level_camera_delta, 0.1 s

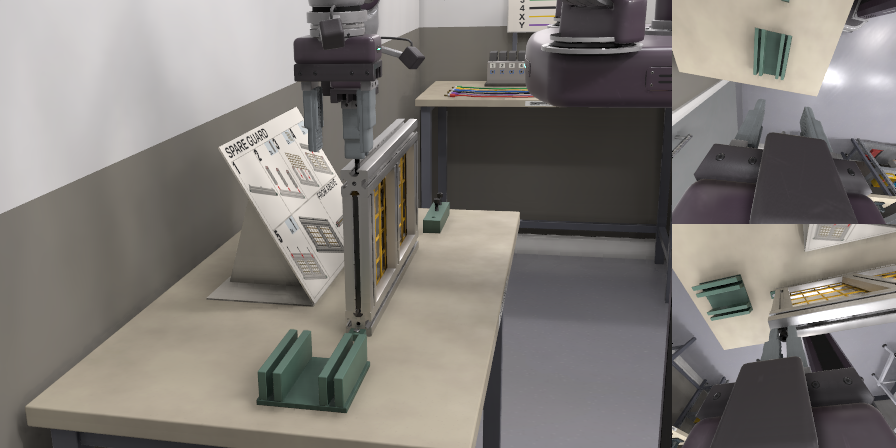R 22 253 1260, 0 100 1, 25 -1 97, 12. L -1 199 1045, 0 100 0, 97 0 -25, 52. Base. Camera 537, -1 28 96, 100 3 0

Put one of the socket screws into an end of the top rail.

R500506500500500500488 L500500500500500500500 B500500500
